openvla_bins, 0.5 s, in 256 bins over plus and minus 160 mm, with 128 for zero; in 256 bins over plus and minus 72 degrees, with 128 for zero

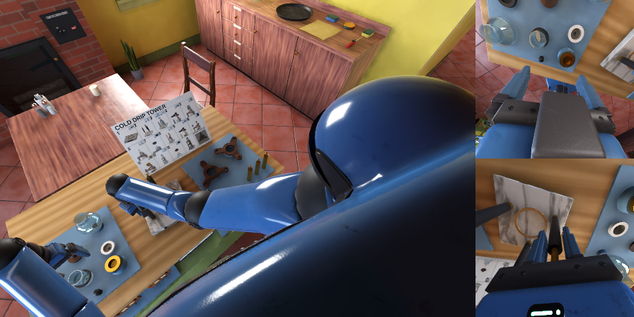R -380 211 850, 0 56 83, -53 70 -47, 32. L -539 345 661, 0 55 83, 65 -64 42, 94. Base. Head -40 56. Camera 964, 0 -55 -83

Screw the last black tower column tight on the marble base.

128 128 128 128 70 40 87 128 128 128 128 128 128 255 128 128 128 128 128
